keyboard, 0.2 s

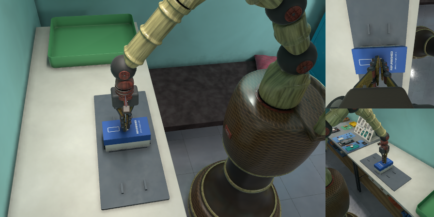R -88 896 760, 0 100 0, 98 0 20, 2. Camera 1003, 4 72 69, 100 -6 0

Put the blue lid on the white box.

> f5 x2
